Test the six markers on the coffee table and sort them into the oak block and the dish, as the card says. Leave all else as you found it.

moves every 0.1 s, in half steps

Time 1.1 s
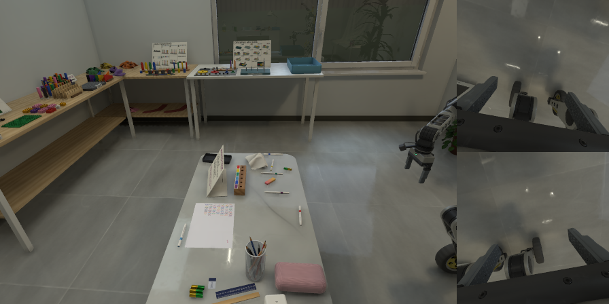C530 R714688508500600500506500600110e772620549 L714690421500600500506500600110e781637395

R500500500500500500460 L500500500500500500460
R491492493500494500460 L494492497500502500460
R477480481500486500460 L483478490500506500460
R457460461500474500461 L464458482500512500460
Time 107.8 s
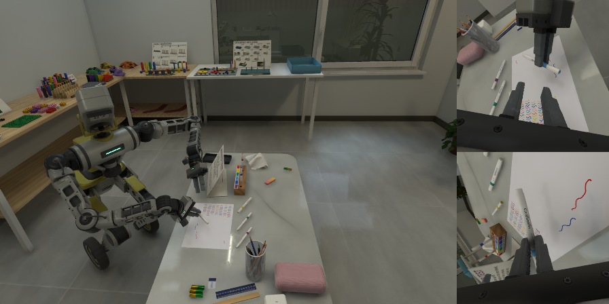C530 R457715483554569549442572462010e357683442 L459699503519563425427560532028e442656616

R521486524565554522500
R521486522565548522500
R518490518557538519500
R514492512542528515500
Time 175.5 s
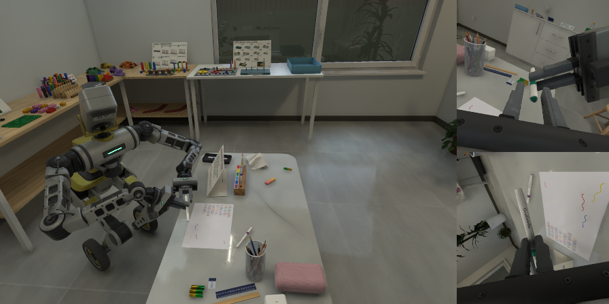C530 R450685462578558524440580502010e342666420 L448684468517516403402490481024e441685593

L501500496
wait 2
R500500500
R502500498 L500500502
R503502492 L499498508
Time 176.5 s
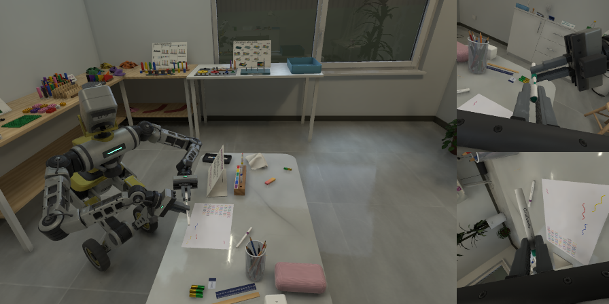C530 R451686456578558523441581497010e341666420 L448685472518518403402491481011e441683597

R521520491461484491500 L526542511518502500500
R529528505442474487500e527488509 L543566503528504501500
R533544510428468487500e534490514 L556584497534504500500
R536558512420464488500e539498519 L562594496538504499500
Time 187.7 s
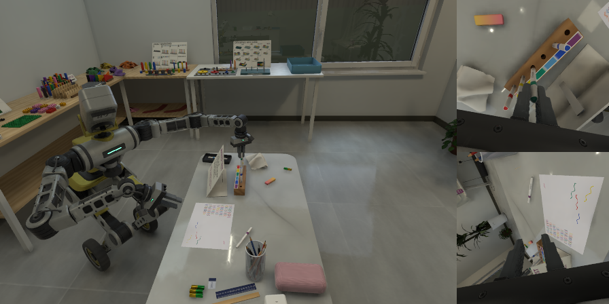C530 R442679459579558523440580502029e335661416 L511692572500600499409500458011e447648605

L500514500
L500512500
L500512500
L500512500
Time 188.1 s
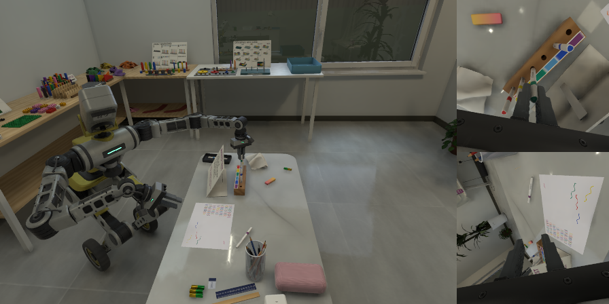C530 R442679459579558523440580502029e335661416 L511695573500600499409500458011e447649606

L500508500
L500506500
hold
hold
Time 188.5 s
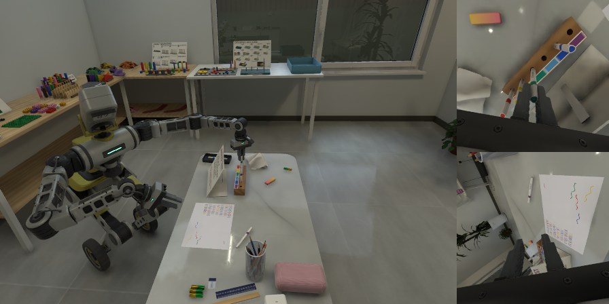C530 R442679459579558523440580502029e335661416 L511697572500600499409500458011e447649606

hold
L500504500
L500512500
L500522500
L500528500
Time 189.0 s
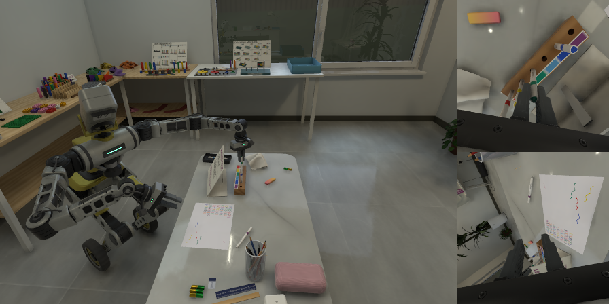C530 R442679459579558523440580502029e335661416 L511699572500600499409500458011e447650606

L500528500
L500524500
L500518500
L500510500500500498512
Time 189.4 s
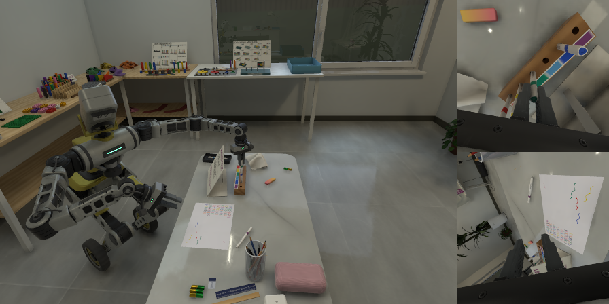C530 R442679459579558523440580502029e335661416 L511704572500600499409500458011e447652606

hold
hold
hold
L500498500
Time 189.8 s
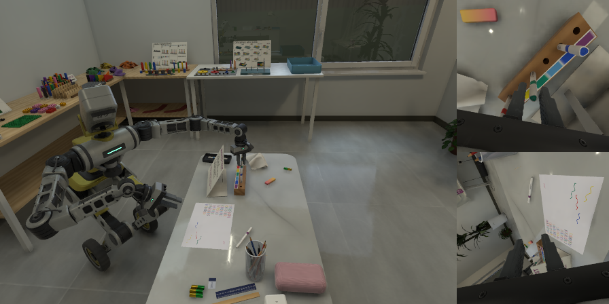C530 R442679459579558523440580502029e335661416 L511705572501600499409501458023e447652607

L500488500
R498500498500500500504 L500474500498500500506e504484500
R489502493502502504500 L495452493496500500500
R474506485507506507500 L488434483492500499500
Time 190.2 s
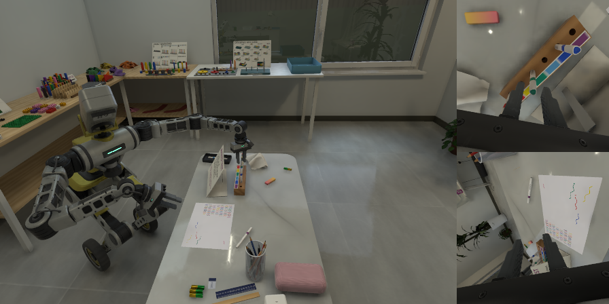C530 R441679459578558523440580503033e334661416 L511701572501600498409500458029e447649607

R445512466516514516500e450490486 L473428461483502496500
R419518450523524523500e425486483 L459430443475502495500
R402520440526530529500e409486485 L451432431471502494500
R394524439528532531500e404484492 L449438426469502494500
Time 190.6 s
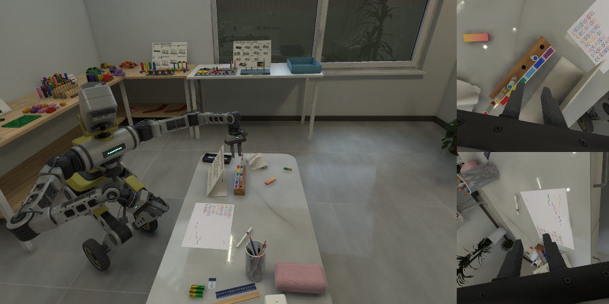C530 R428682451573565520432570521033e319658413 L504686563504599484409497460029e444647613

R393524437526532531500 L448444424467502494500
R393524437524534531500 L448448424467502494500
R394524439524534529500 L449454426467502494500
R393522437522536530500 L449460426467502494500
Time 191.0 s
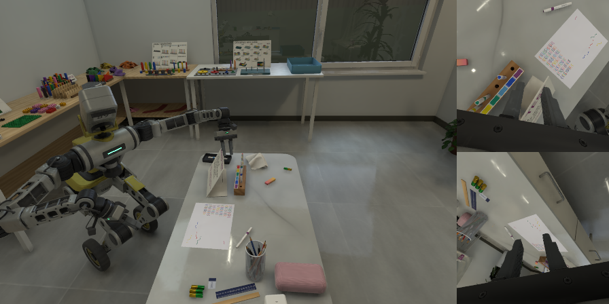C530 R404687437561577517427546551033e298655414 L493673546509592461408493462029e441647618

R393522435520538530500 L449466426467502494500
R393522437520540530500 L449470426467502494500e488500516
R391522435518540528500 L449474426467502494500e488500516
R389524433516542528500 L447478426467502494500e490502513
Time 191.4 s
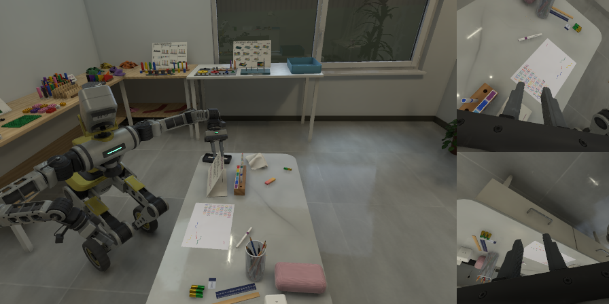C530 R381692423548586514439522576033e280650419 L482666530513579440407489465029e438647621

R389524433514544529500 L447486426467502492500e491504511
R389522435512544529500 L447490426467502492500
R389522435509544527500 L447494426467502492500
R389522435507544527500 L449500428467502492500
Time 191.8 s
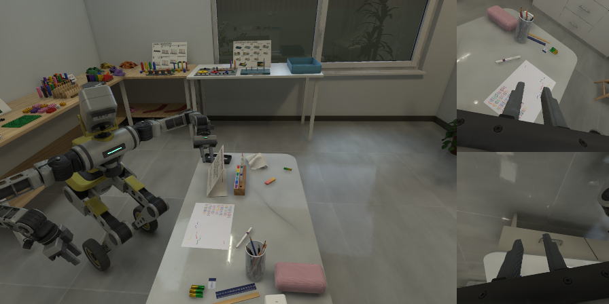C530 R354698407532594509469502595033e268645427 L469663512517558421406486470029e438648622

R389520435507546525500 L449506428467502492500
R391520435505546526500 L447512428467500492500
R393520435503546524500e482494516 L447516430467500492500
R396520438501544522500e484498514 L447522432469502492500e519556461
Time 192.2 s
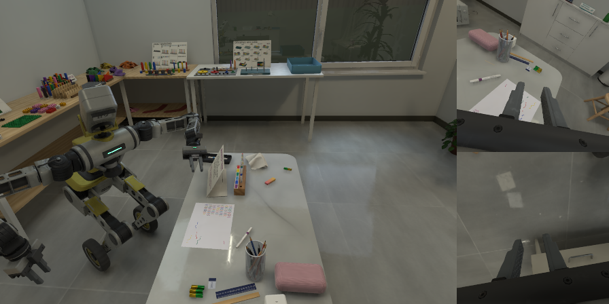C530 R330702393516599505504495600033e262642432 L457665496519536409405485474029e440653618

R398518440499542522500 L448524436469502492500e513584456
R404518443497542523500 L452526441471500494500e504600451
R426514457496532517500 L466520456477500495500
R452508472497520510500 L480514472483500496500
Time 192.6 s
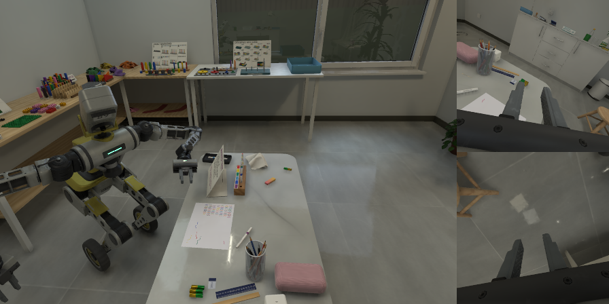C530 R310706381502600501534498594033e261641434 L447671483519516403404485478029e442672608

R476504485499510504500 L490506487
R493502495498504502500 L497504494
hold
hold
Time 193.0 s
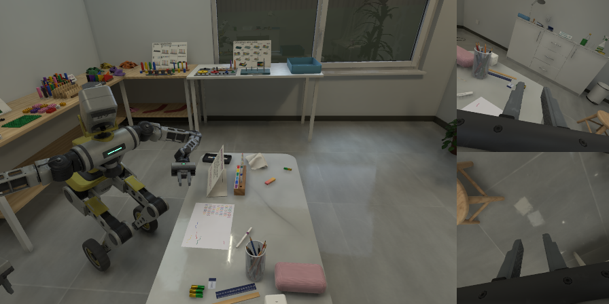C530 R306706379500600500538500592033e261641434 L446671482519512403403485479029e441676606

L500500500
R500500500
R502500500 B500500501
B500500506
B500500513
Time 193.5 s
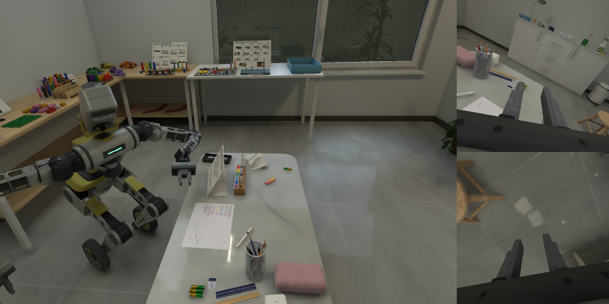C530 R309706379500600500537500593033e262641433 L446671483521512403404485478029e441676607

B500500521
L500500502 B500500529
R502500500 B500500536
L502500502500498500500 B500500543
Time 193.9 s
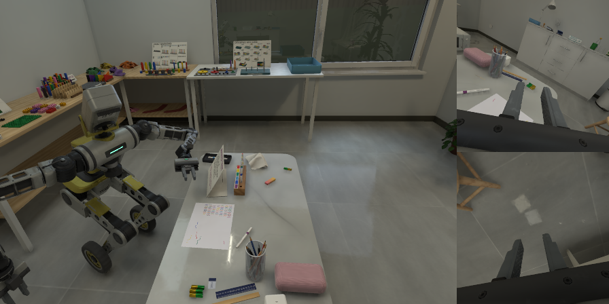C530 R321706377500600500530500596033e271641427 L450671492528512405406485470029e435675616

B500500549
B500500555
B500500561
R502500500 B500500566
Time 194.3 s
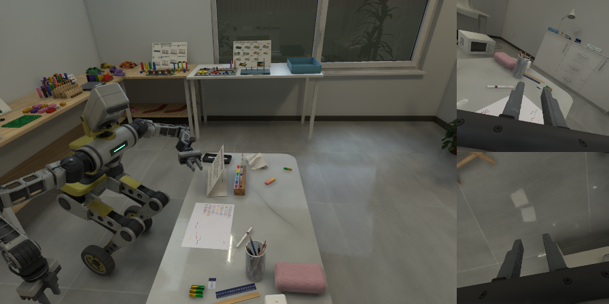C530 R348706377500600500513500599033e290641418 L457671512544512411412485454029e420676631

R502500500500498500500 B500500570
B500500574
L500500502 B500500577
B500500580
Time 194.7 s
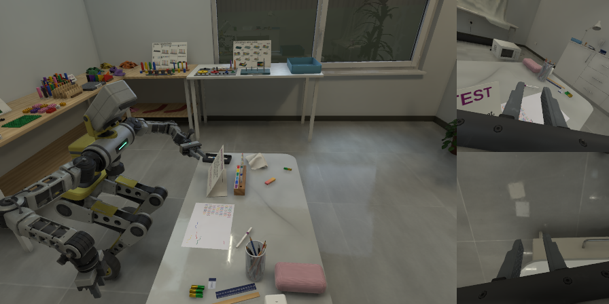C530 R389706385500600500487500599033e318641411 L460671543565512425427485434029e398676647

B500500582
B500500583
B500500582
B500500582
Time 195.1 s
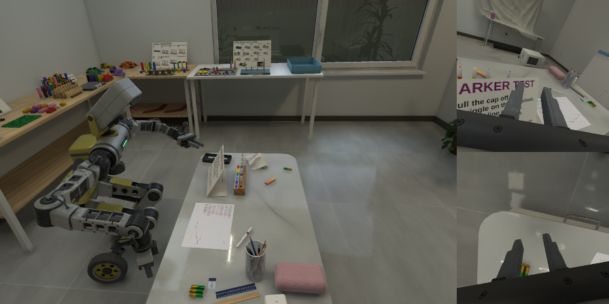C530 R426706403500600500463500593033e351641410 L454671574582512444446485417029e368676659

B500500581
B500500580
B500500577
B500500574
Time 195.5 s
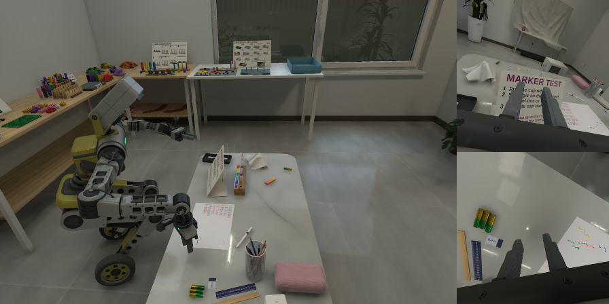C530 R456706429500600500441500581033e382641418 L443671601593512465467485407029e338676664

B500500570
L500500498 B500500566
B500500561
B500500555
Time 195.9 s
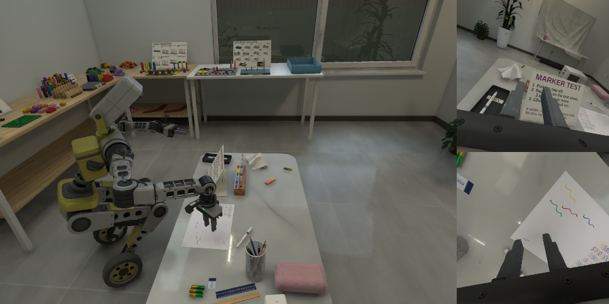C530 R473706451500600500428500570033e405641429 L430671619598512482484485402029e313676661

B500500549
B500500543
L502500500 B500500536
R498500498 B500500528
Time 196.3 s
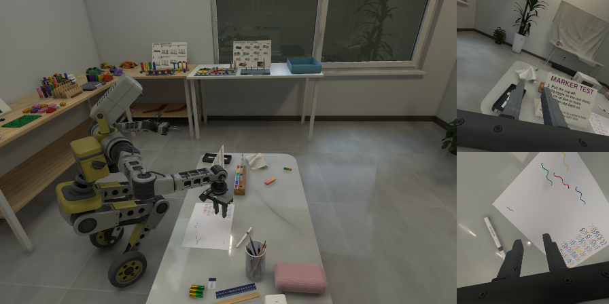C530 R484706472500600500419500558033e419641440 L417671632599512496498485401029e297676657

B500500521
R500500498 B500500514
R500500498 L502500498 B500500507
R500500498500502500500
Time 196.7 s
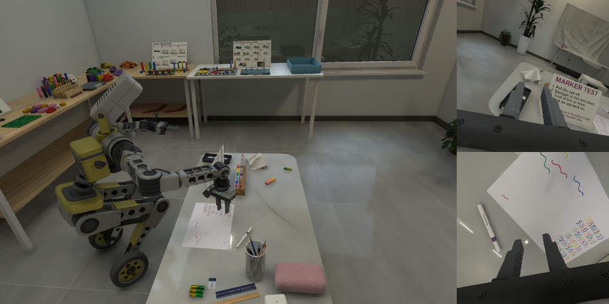C530 R486706477500600500417500556033e423641443 L414671634599512500502485401029e291676655

hold
hold
hold
R513506492
R528514482
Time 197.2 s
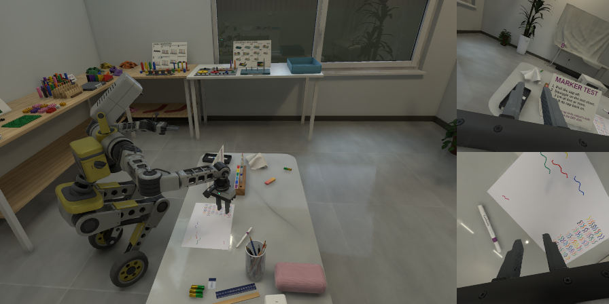C530 R487707476500600500417500556033e424641444 L414671634599512500502485401029e292676655

R553526469
R573536457500498500500
R581542452
R579540454
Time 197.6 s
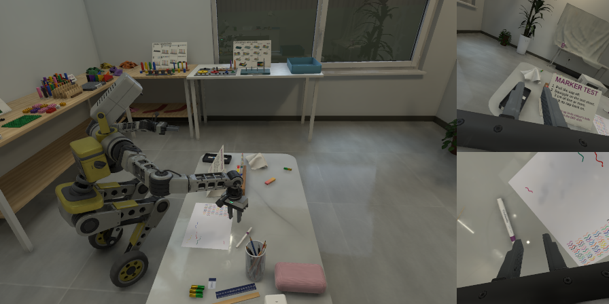C530 R501714468499600500417499556033e433647450 L414671634599512500502485401029e292676655

R560530464
R537518477500498498500
R519508488
hold
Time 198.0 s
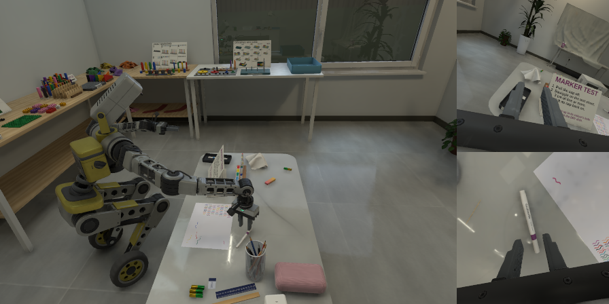C530 R510719462500600500416499555033e440652458 L414671634599512500502485401029e292676655

hold
hold
R500510500
R500522500
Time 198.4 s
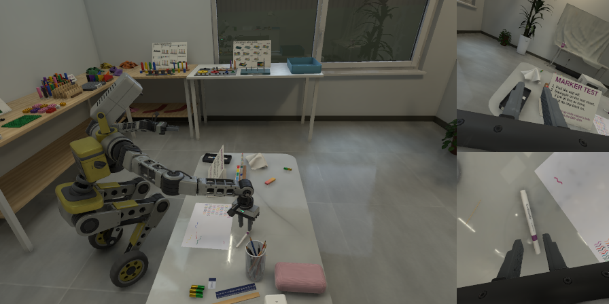C530 R511719462500600500416500555033e440652458 L414671634599512500502485401029e292676655

R502538500
R502546500
R500546500
R500538498
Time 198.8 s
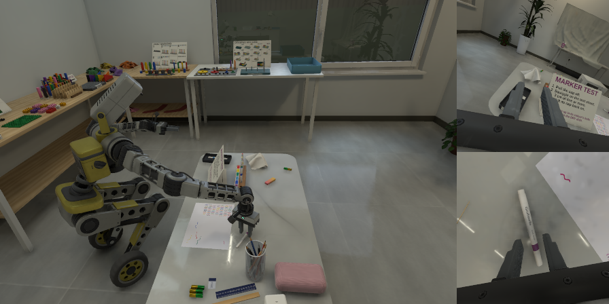C530 R511729462500600500416500555033e441654460 L414671634599512500502485401029e292676655

R500524502500502500500
R500512500
R500504500
R500504500500500500467
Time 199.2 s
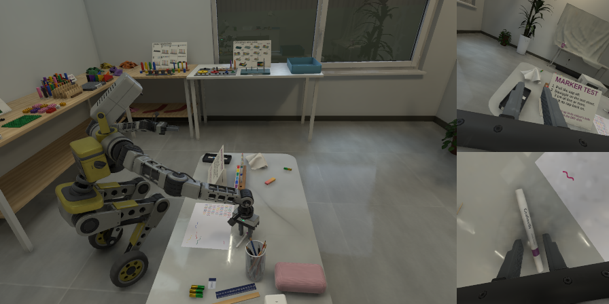C530 R511732462500600500417500556033e442656461 L414671634599512500502485401029e292676655

hold
hold
hold
R500498500
R500486502
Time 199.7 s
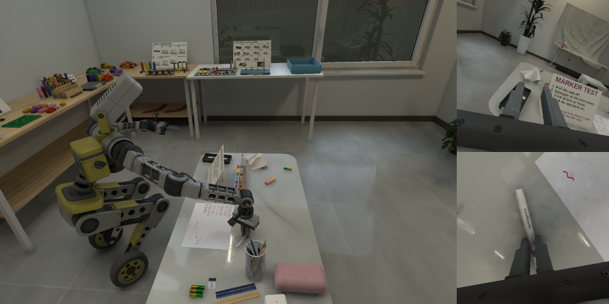C530 R511732462500600500417500556010e442656461 L414671634599512500502485401029e292676655

R499468504500498500500
R490450515504492500500
R480438531506484499500
R468436552510474501500
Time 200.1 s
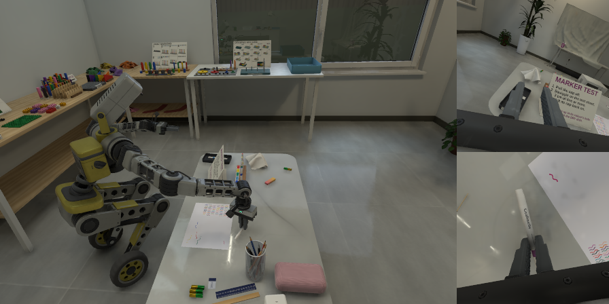C530 R508720467501600503412499548010e438651456 L414671634599512500502485401029e292676655

R460440567514468500500
R455446576516466500500
R452448583518464498500
R452450585518462498500
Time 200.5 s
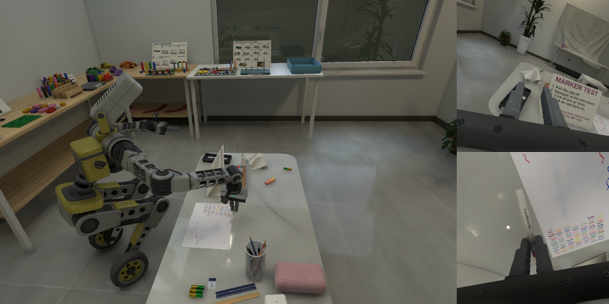C530 R499710482500599513404496526010e432646450 L414671634599512500502485401029e292676655

R452452587518462498500
R453454590518464496500
R453454590517464494500
R453458594517464492500e500506496
